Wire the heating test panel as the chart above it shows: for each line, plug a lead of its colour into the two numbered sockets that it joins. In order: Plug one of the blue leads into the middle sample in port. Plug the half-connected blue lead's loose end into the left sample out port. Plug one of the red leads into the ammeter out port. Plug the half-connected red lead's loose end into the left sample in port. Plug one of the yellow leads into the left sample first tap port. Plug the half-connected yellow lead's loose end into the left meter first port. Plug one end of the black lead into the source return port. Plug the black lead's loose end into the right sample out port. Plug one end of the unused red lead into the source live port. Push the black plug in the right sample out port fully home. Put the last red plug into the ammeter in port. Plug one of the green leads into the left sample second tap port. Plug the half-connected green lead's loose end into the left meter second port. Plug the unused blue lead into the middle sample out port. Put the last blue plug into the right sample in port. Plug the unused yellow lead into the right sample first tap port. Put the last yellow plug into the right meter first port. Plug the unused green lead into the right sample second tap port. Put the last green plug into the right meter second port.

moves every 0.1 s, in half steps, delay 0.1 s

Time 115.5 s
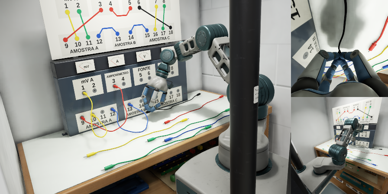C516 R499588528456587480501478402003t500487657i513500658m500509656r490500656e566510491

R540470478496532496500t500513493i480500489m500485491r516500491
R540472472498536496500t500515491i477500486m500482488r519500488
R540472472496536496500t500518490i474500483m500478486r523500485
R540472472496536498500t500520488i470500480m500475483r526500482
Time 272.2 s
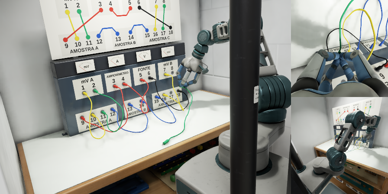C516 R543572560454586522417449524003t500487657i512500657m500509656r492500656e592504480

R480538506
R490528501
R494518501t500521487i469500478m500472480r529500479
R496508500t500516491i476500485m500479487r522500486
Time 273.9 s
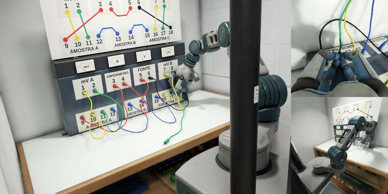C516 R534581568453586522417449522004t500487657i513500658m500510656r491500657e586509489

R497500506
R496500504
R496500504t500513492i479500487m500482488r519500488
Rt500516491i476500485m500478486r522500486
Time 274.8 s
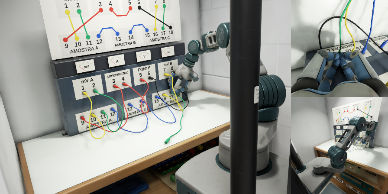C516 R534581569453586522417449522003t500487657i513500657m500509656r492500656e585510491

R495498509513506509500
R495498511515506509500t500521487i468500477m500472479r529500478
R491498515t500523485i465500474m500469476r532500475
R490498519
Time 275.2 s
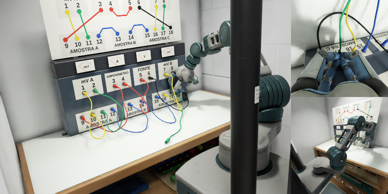C516 R533581570450581530421443521003t500487657i513500657m500509656r492500656e587509487

R486498521
R490500517502500502500
R490498517
hold
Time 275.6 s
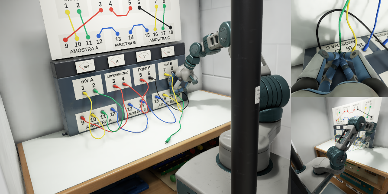C516 R533581571450581530421443521003t500487657i513500657m500509656r492500656e587509488

R493498511
R498498504
R500498500
R502500496
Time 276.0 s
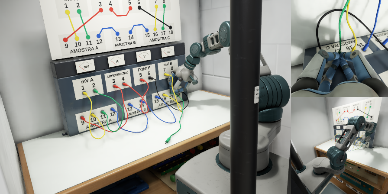C516 R533581571449581531421442520003t500487657i513500657m500509656r492500656e587509488

hold
R502500498t500521487i468500477m500472479r529500478
Rt500522486i467500476m500470478r530500477
Rt500523485i465500474m500469476r532500475
Ri466500474
Rt500517490i474500482m500478484r523500483
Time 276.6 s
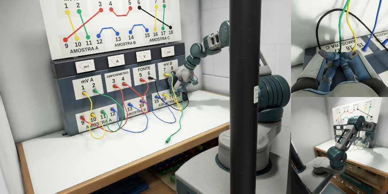C516 R533581571449580532421442520003t500487657i513500657m500509656r492500656e587508487

Rt500504496i491500493m500495495r505500495
Rt500495500i505500499m500508501r491500501
Rt500494501i506500500m500509502r490500501
Rt500494502i507500501r491500502
R500500500i506500502m500506502r493500502
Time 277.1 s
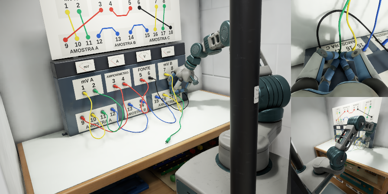C516 R533581570449580532421442520013t500483657i516500656m500514656r486500656e588508486

R496500500t500499500i504500501m500506502r494500502
Ri501500501m500506502r494500503
Ri499500500m500506502r494500502
Rm500506502r493500502
R498498504m500507502r493500502
R500494502r493500503
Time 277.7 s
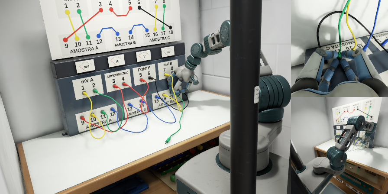C516 R533581570449580531421442520017t500481657i520500658m500517657r483500656e588508486

R504490498r493500503
R511484489502496500500m500506502r493500503e513498489
R520482476502490498500e520496482
R532480459500482498500m500499500r501500500
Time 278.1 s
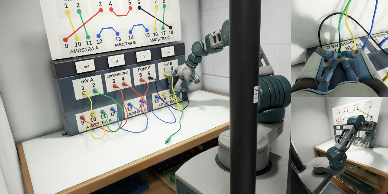C516 R535579568449580531420442518023t500481657i520500658m500523658r477500659e589507485

R541480444500476498500m500496499r504500499
R548482433502470496500
R551484425502466496500r503500499
R551486419502462496500r502500499
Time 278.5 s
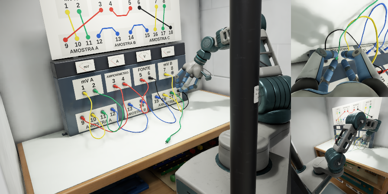C516 R544575555446581522417444502021t500481657i520500658m500520658r479500658e596504478

R551488419502460496500
R547488419502460496500
R541486420502460496500
R523484420504460496500
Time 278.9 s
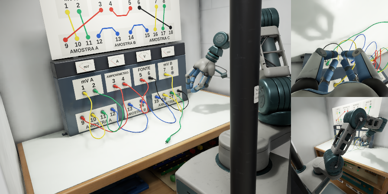C516 R554572538444583509418447478020t500481657i520500658m500520658r481500658e603502471

R505482421504460496500
R481478421504460496500
R463474425504460498500
R449474424502460498500e482494484
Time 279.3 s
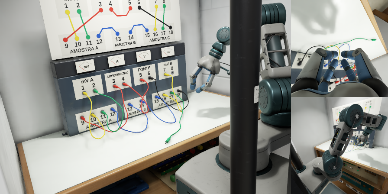C516 R554568521446584496426451453020t500481657i520500658m500520658r481500658e605498464

R443472425502460498500
R441472427504460498500
R441472427504460500500
R439472425504462500500
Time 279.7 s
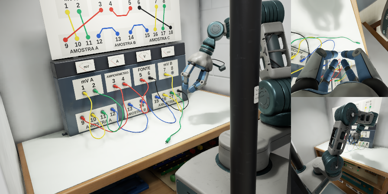C516 R543561505450585484442454432020t500481657i520500658m500520658r481500658e600496459

R441472425504462500500
R441472425506462499500
R443472427504462500500
R443474427504462502500
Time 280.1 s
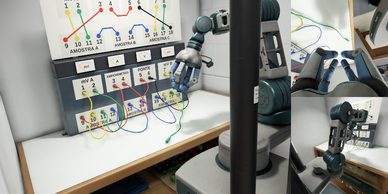C516 R530555488457587475463458417020t500481657i520500658m500520658r481500658e595494456

R441476431504460502500
R448488437504460502500
R455506446504462502500
R468530459504462504500
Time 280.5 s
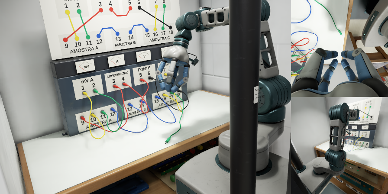C516 R519552474465587467489461409020t500481657i520500658m500520658r481500658e588493456

R479552474504462504500
R489574487504462504500
R496588496504464504500
R498590496504466504500
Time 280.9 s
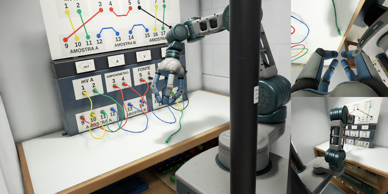C516 R515565469473588460517464408020t500481657i520500658m500519658r481500658e583494458

R500586496504470504500
R499574494504478504500
R499556494504484504500
R499536494
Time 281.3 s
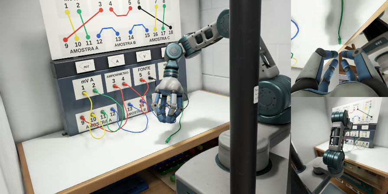C516 R515582467480588457536466413020t500481657i520500658m500519658r481500658e579499461

R499522494502498500500
R500510496
hold
hold
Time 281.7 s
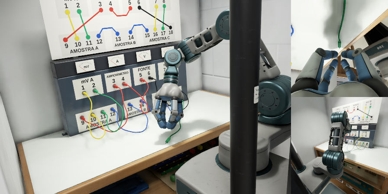C516 R515586466481588458538467414020t500481657i520500658m500519658r481500658e578500461

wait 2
R500508500
R500518498
R500532498
R500542498
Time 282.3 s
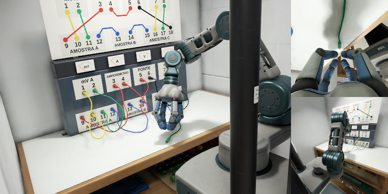C516 R515588466481588458538467414020t500481657i520500658m500519658r481500658e577500460

R500542500
R500534500
R500520500
R502510500t500505500i495500500m500495500r505500500
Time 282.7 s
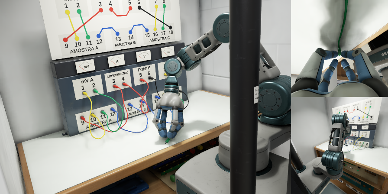C516 R515596466481588457538467414020t500481657i520500658m500519658r481500658e575502462

R500506500
R500504500t500505500i494500500m500495500r505500500
R500504500t500505500i495500500m500495500r505500500
R500506500t500509496i486500493m500486493r514500493
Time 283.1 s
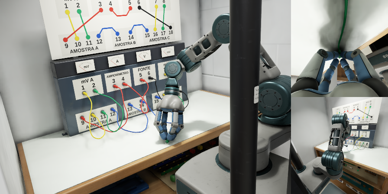C516 R515598466481588458538467414012t500485658i516500658m500515658r485500658e575503462

Rt500518489i472500482m500474483r526500483
R498508498t500522486i467500477m500470479r530500479
Rt500519489i471500481m500475483r526500483
R500508498t500520488i470500480m500475482r526500482
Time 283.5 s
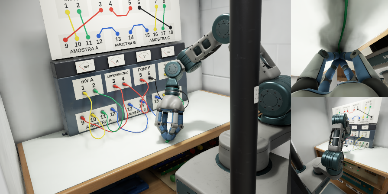C516 R515598466480589458538467413003t500487657i513500657m500509655r491500655e575503462

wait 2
R500502498
R500496498
R500484498
R502470500t500522487i468500478m500472480r528500480
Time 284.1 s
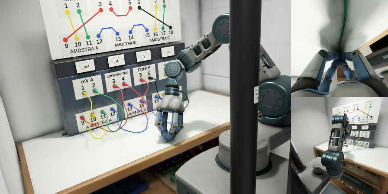C516 R515598466481589458538467413003t500487657i513500657m500509655r491500656e575503462

R509464507500506500500t500523485i466500475m500470478r530500477
R519464512500512500500i465500474m500470477r531500476
R532468521500520500500t500524485
R543472528500526500500m500470477
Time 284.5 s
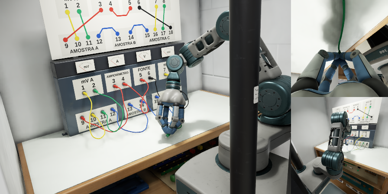C516 R517591467479589459534467412002t500487657i513500657m500509655r491500655e579500460

R548476538500532500500
R548478544500536500500
R547476548500538500500
R543470552500538500500
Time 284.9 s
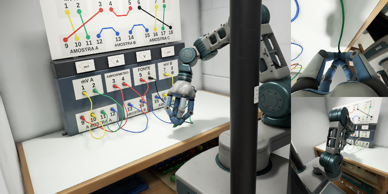C516 R526586475470589465513468406002t500487657i513500657m500509655r491500655e588497455

R539464555500538498500
R537464555500538498500
R537464553500540500500
R537464553500540500500
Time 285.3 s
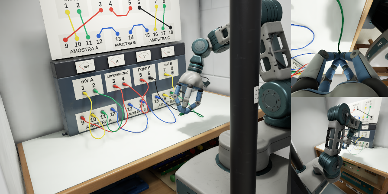C516 R535579487461589475486468406002t500487657i513500657m500509655r491500655e595495452

R537462555500538500500
R535464555500538498500
R535464555500538498500
R535464555500538500500
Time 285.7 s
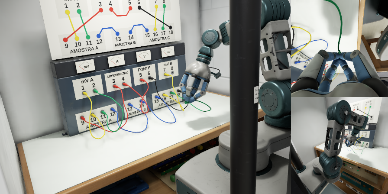C516 R543571499456589487459468415002t500487657i513500657m500509655r491500655e600494450

R537464555500540500500
R537462553500540498500e514504497
R535462553502538498500
R535464553502538500500
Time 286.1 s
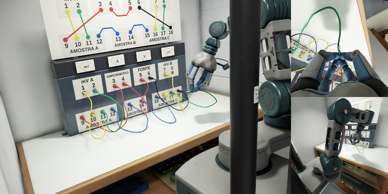C516 R550563511455589500436468430002t500487657i513500657m500509655r491500655e602494449

R533464555500538500500
R533464555500540500500
R523468556500540500500
R511474557500538498500
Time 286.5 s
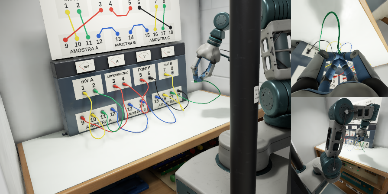C516 R558555523457589513418468452002t500487657i513500657m500509655r491500655e604494451

R496482561500538498500
R484488562502540500500
R470494561502540500500
R462498562502538498500
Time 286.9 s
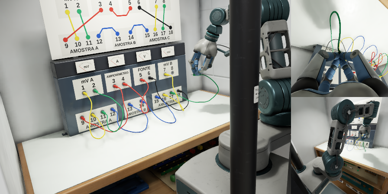C516 R558551536463590525408468477002t500487657i513500657m500509655r491500655e601494455

R458500564500538498500
R458502564500536498500
R460504562502530500500
R459508558502524500500
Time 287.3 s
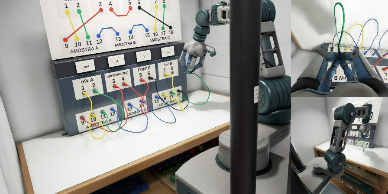C516 R550551550472590533405469504002t500487657i513500657m500509655r491500655e593495462

R469510551502518498500
R474510541502510498500
R481508528
R490506517
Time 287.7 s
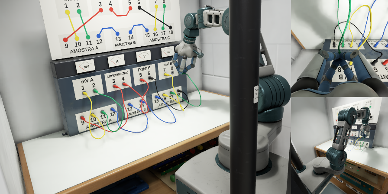C516 R543552561477590536406469516002t500487657i513500657m500509655r491500655e585498471

R495504509502500500500
hold
hold
hold
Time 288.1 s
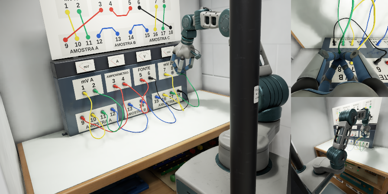C516 R541553564477590537406469516002t500487657i513500657m500509655r491500655e584498473

R498500500
hold
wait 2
R498500504
R493500511e497512514
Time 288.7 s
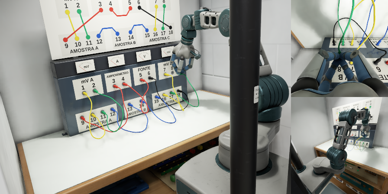C516 R541553564477590537406469516002t500487657i513500657m500509655r491500655e583498473

R488502519
R488502525
R486500525
R488500521
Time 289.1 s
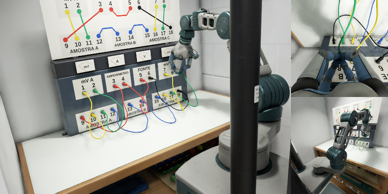C516 R539553567477590537406469516002t500487657i513500657m500509655r491500655e582501477

R491500515
R493500511
R497500506
R496498504
